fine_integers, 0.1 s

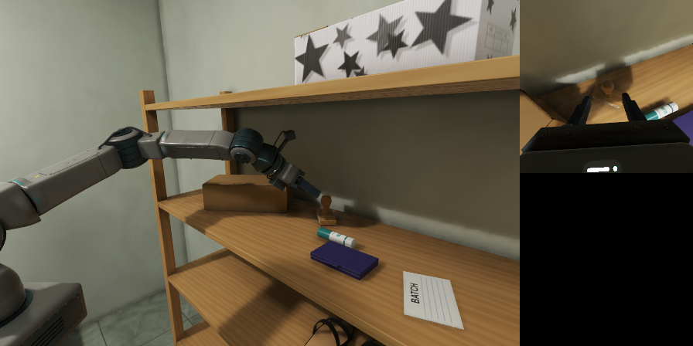R 398 -654 101, 35 -70 -62, -89 -45 0, 57. Camera -342 -581 321, 97 8 -22, 7 -100 -4
39800,-65368,10119,21050,-12975,10237,5750

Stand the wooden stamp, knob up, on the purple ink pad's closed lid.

41095,-68174,7805,21044,-12981,10241,5748
